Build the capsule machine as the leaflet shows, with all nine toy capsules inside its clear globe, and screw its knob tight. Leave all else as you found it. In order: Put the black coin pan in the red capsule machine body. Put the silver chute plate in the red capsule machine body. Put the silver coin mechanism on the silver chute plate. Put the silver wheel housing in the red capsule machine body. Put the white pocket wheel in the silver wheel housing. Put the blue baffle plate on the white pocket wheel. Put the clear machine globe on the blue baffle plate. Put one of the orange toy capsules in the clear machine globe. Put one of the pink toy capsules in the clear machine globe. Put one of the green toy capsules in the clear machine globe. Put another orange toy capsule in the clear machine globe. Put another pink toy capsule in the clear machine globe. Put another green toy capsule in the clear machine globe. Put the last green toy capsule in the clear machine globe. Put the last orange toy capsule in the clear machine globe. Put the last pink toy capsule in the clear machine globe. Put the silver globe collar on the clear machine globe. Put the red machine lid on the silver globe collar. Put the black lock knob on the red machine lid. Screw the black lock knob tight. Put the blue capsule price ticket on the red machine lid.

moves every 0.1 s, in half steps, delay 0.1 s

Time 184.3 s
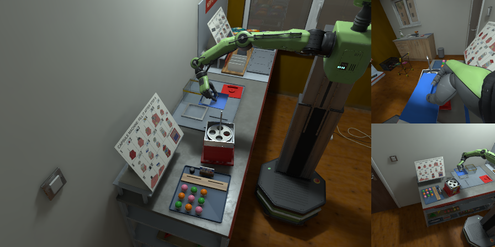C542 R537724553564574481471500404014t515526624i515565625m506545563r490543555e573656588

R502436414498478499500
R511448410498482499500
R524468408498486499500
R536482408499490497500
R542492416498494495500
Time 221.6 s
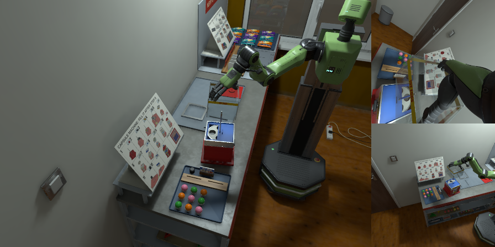C542 R544696518484597518424500436096t516471612i521630607m505631608r491631604e603699565

R505506507
hold
R502498501t507472468
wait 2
R502506501t507472468i521518480
R502520501e500520500
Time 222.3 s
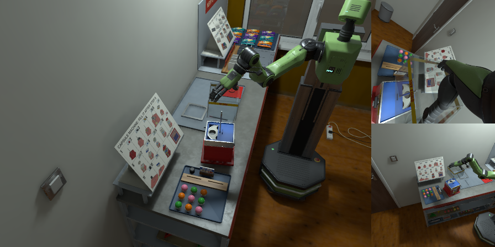C542 R545697519484597519423500436096t516471612i521630607m505631608r491631604e603700566

R502538501e500536500
R500550500e500548500
R500552500t507472468e500550500
R502548501e500548500
R503544502e500546500
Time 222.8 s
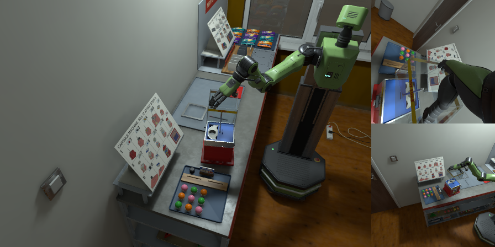C542 R545710519484597520423501436096t516471612i521630607m505631608r491631604e603712566

R503542504t507472468e500546500
R501542503e500544500
R499544502e500546500
R502546501e500546500
R502540501t507472468r472513485e500542500
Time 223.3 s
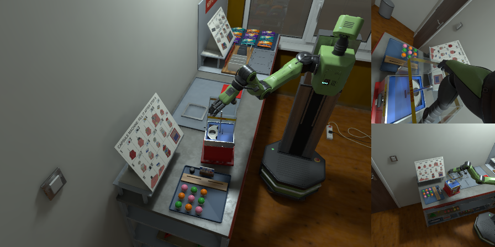C542 R545722519484597520423501436096t516471612i521630607m505631608r491631604e603725566

R502526501e499532497
Re499514497
hold
Rt507472468
hold
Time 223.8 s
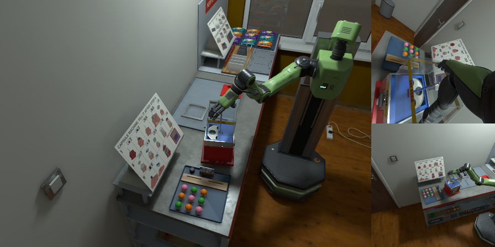C542 R545725520484597520423500436096t516471612i521630607m505631608r491631604e603728566

hold
R501502498
R503506499
R503510499
R501510498t507472468
R501510498
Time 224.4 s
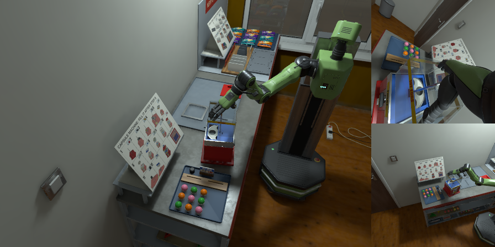C542 R545727519484597520423501436096t516471612i521630607m505631608r491631604e603730566

R501510498500500500500i521518479
R501510498
R502510497
R502510497500500500500
R501508498
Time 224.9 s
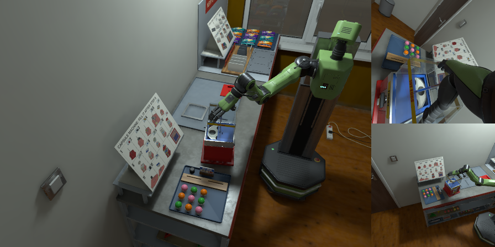C542 R545730518485597521423501437096t516471612i521630607m505631608r491631604e604732566

R501508498
R502508501502498501500
R500506504t507472468
R498504503502500501500
R499504502
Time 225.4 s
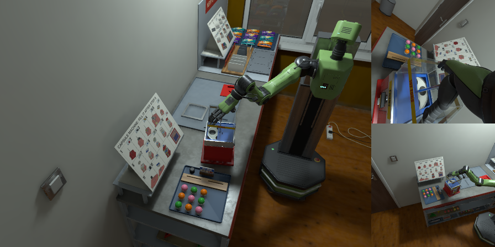C542 R545733518484596522423502436096t516471612i521630607m505631608r491631604e604733567

R502506501
R503504499
R505502498
R507500495
R510500494t507472468
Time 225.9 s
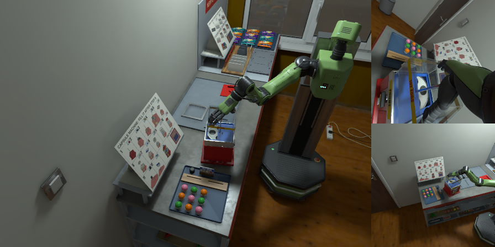C542 R545734518484596522423502437096t516471612i521630607m505631608r491631604e604734567

R510500494498500499500
R506500494
R499500493r472512486
R501500494
R505500498
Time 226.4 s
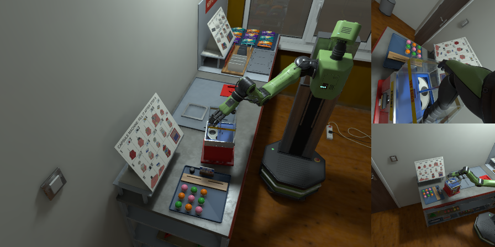C542 R545734517484596521423501436096t515471612i521630607m505631608r491631603e605734566

R507500499r472512487
R504502497
R502502497
hold
R503502499t508472468i521518480
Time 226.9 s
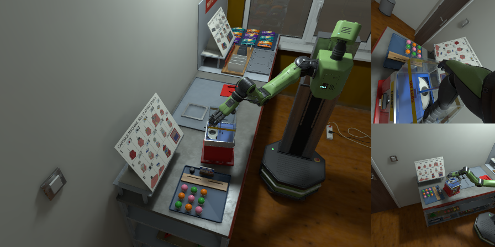C542 R546735517484596521423501437096t515471612i521630607m505631608r491631603e605735567

R503504499
R503504499r472511488
R502504501i521518481
R499506502502500501500
R499506502
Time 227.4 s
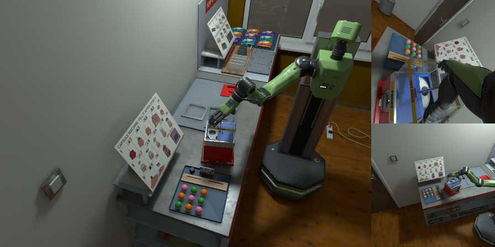C542 R545735517484596521423501437096t515471612i521630607m505631608r491631604e605735567

R499508502r472511488
R501508503t508471469
R501508503
hold
Ri521517480r472511489
hold
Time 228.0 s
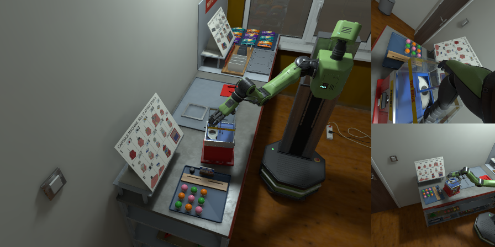C542 R545735518483596521423501437096t515471612i521630608m505631608r491631604e605735567

hold
Rt503492497i505495505m499491508r490495505
Rt501503504i501488510m499487510r495487510
Rt501506504i501486510m500487509r497486511
Rt502507504i498491506m500494504
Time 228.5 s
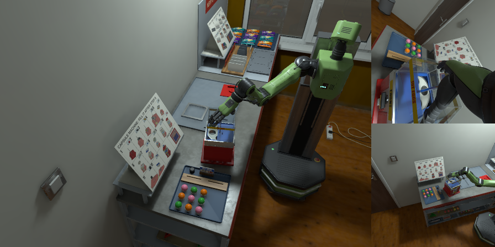C542 R545736517483596522423501436096t513472614i523622615m504621617r485623612e605736567

R501500503500500500500t501505503i499493504m500495504r502494504
Rt500504502r501496502
Rt500501501i500498501m500499500
Rt500500499i500495502m500496501
Rt500495497i500499500m500499500
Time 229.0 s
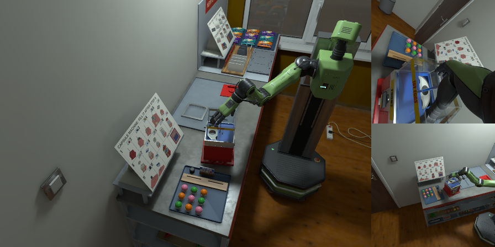C542 R545736518483596522423501437096t515479619i521613620m504614621r487614618e605736567

Rt500501500i500501500
Rt500508503i500498501m500499500
Rt500501501i500501500m500501500
Rt500502501i500498501m500499501
Rt500498500i500502499m500501500
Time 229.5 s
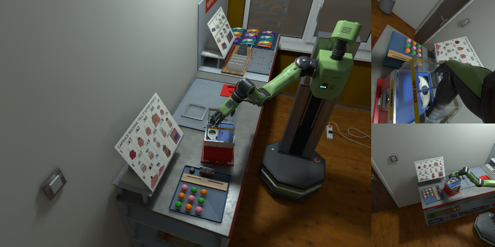C542 R545736518483596522423501437096t515481619i521611621m504613622r487614618e605736567

hold
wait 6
R501498498
R501486498e501486498
R500470500e500470500
R500454500e498456499
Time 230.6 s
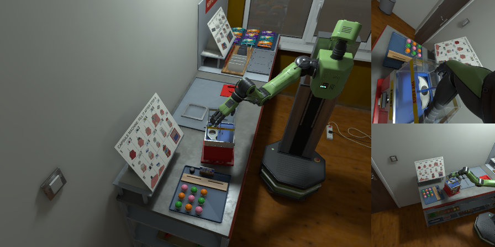C542 R545733518483596522423501436096t515480619i521613620m504613621r487614618e605733567

R500444500e499448497
R501442498e499446497
R501450498e501452498
R501456498e500456500
R500454500e500454500
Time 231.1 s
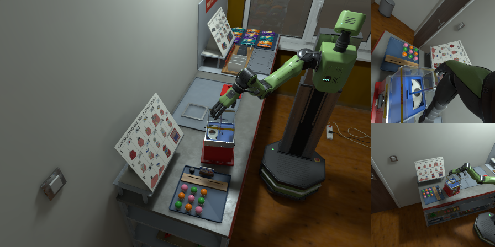C542 R545720518484596522423501436096t515480619i521613620m504613621r487614618e604720567

R500452500e500454500
R500458500e500456500
R500470500e501466503
R500486500
hold
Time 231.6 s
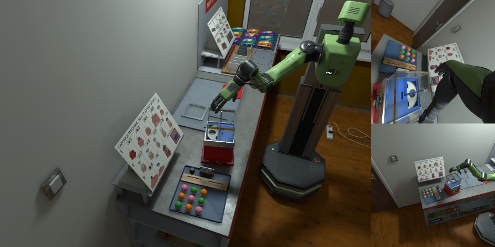C542 R545711518483596522423501436096t515480619i521613620m504613621r487614618e605710567

hold
hold
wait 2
Rt500502501i501498502m500499501r500493502
Rt500504502i502495503m501497502r500464501
Rt500506503i502494503m502495503r501434478
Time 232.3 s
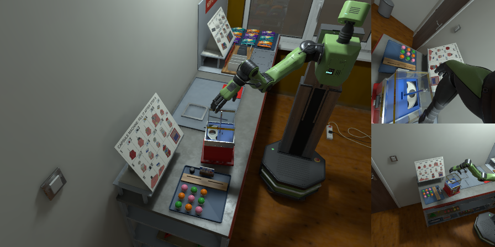C542 R545711518483596522423501436096t515481620i522612621m504613622r488608619e604710567

Rt500507503i501495502m502494503r502439452
Rt500504502r505468454
hold
Rr500499493
Rr500500495
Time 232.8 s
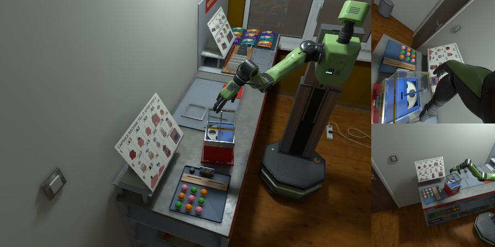C542 R545711518483596522423501436096t515488623i523606624m506606625r490540571e604710567

B501500500
B503500500
B507500500
R501500498 B512500500
B516500500
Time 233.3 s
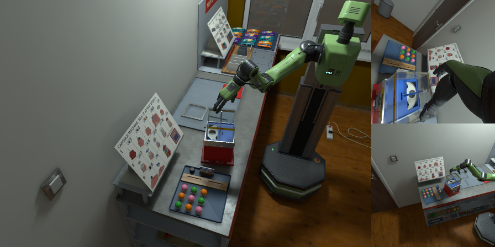C542 R544710516483596522423501436096t515488623i523606624m506606625r490540567e604710565

B520500500
B524500500
B529500501
B532500501
B536500501
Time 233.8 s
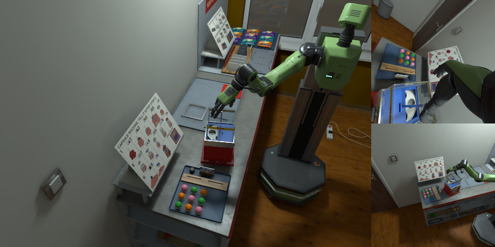C542 R540710504483596522423501436096t515488623i523606624m506606625r490540567e599710552

B540500500
B544500500
B547500500
B550500501
B553500501
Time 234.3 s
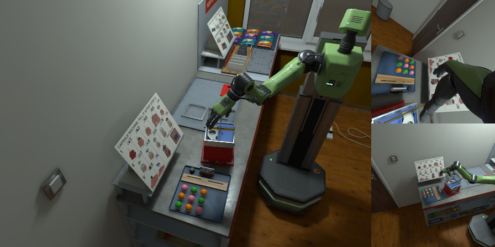C542 R532711483483596522423501436096t515488623i523606624m506606625r490540567e591710530

B556500501
B559500501
B562500501
B565500501
B568500501
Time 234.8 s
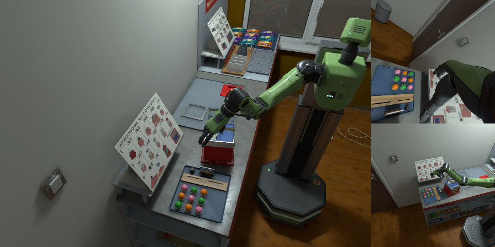C542 R522711454483596522423501436096t515488623i523606624m506606625r490540567e580710500

B570500501
B571500501
B572500501
B574500501
B576500501
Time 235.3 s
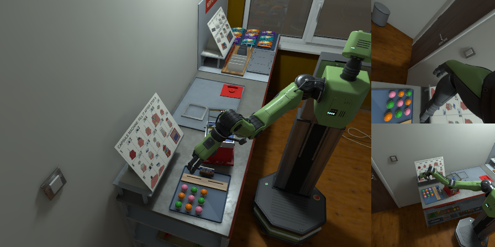C542 R510711418483596522423501436096t515488623i523606624m506606625r490540567e567710465

B577500501
B577500501
B578500501
B579500501
B579500501
